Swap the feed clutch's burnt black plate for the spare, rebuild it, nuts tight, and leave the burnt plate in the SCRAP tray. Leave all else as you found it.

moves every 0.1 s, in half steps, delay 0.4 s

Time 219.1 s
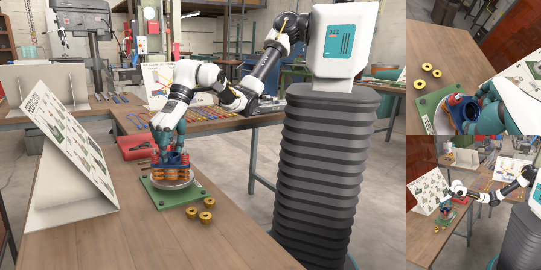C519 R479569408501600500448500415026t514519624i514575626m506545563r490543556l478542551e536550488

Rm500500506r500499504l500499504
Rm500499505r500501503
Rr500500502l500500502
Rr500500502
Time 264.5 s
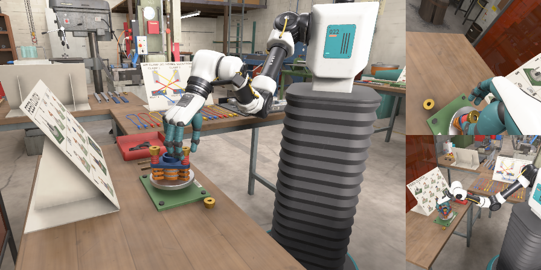C519 R489563400500600500438500422037t516520625i524573625m506573625r490540566l478539560e546549477

hold
hold
hold
R503496503
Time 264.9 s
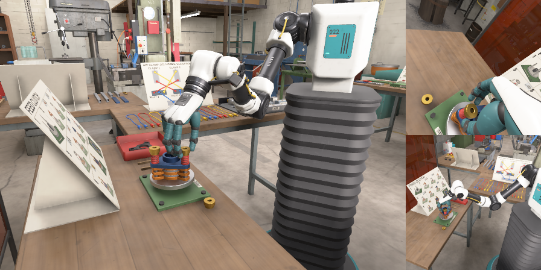C519 R488563402500600500438500422036t516522625i524573625m506573625r490540566l478539560e544550479

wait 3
R502468501t500499500m500501501
R506444496500498500500
R523448479500488500500
R543486461500476500500
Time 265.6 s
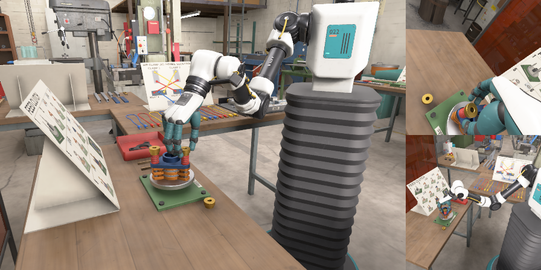C519 R488563402500600500438500422036t515522625i524573625m506573625r490540566l478539560e544550479

R553532452500470500500
R553570452500472500500
R550592455500474500500
R544594459500476500500
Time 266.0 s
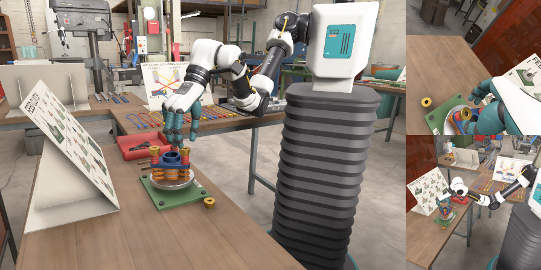C519 R490556401500600500440500420037t515521625i524573625m506574626r490540566l478539560e544548476

R530588473500482500500
R518576488497490501500
R508546497
R504514500
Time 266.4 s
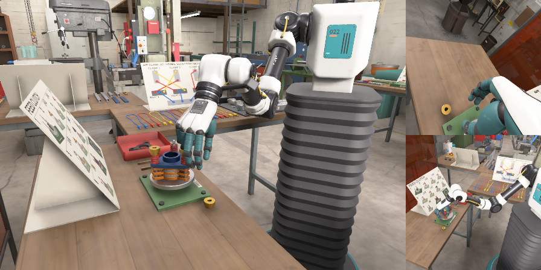C519 R500568391500600501457501410037t515521625i524573625m506574626r490540566l478539560e551549473

hold
hold
R502512501
R502526501
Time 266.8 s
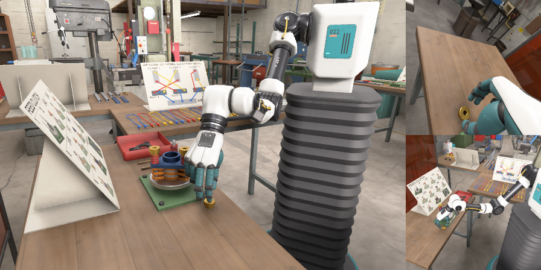C519 R504584387500600500466500406037t515521625i524573625m506574626r490540566l478539560e555551474

R503532503
R502520501500500500500
R504510501
hold
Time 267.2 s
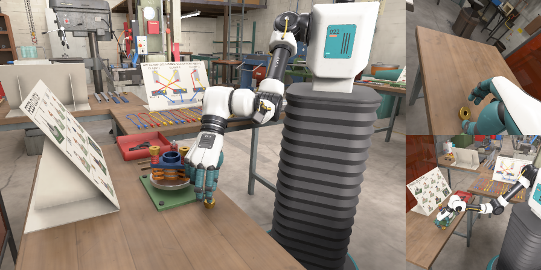C519 R504584386500600499465499406037t515521625i524573625m506574626r490540566l478539560e555552474

hold
hold
Rt500506500i500495500m500494500
hold
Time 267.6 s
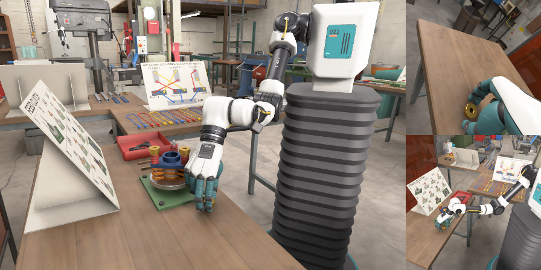C519 R504590387500600500465500406037t515521625i524573625m506574626r490540566l478539560e555552475

Rt500506500i500495500m500494500
Rt500505500i500495500m500494500
Rt500505500i500495500m500494500
Rt500505500i500495500m500494500
Rt500502499i500499500m500498499
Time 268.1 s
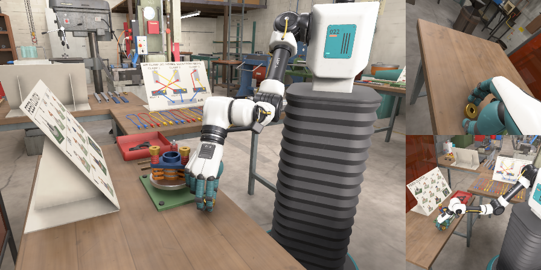C519 R504590387500600500465500406030t515525625i524569625m506569626r490540566l478539560e555552475

Rt500509497i499496498m500495497r500500499l501501499
R501498503t501517495i499493498m500492496r500500497l501500497
Rt502522493i498491497m500489496
Rm500490496r500500497l501500497
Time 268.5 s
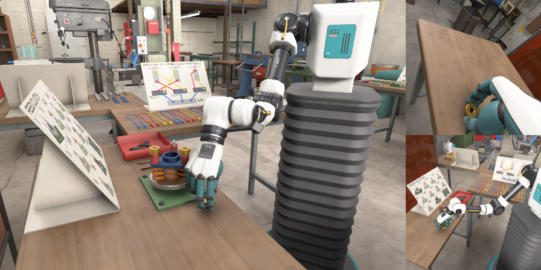C519 R504590387500600500465500406022t515528625i524564626m506565627r490540566l478539560e555552475

Ri499490497m500489496r500500497l501500497
Ri499490497
Rr500500497l500500498
Rr500500497l500500498
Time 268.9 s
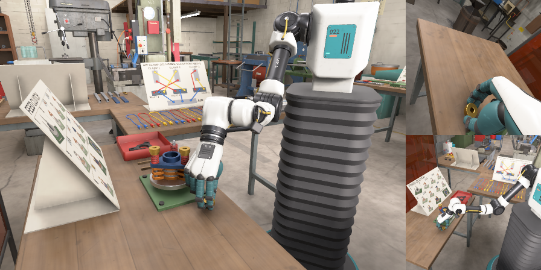C519 R504590387500600500465500406020t515529624i524564625m506564626r490540563l479539557e555552475

R502492501
R502478501r500501498l500501498
R503458499
R503440499
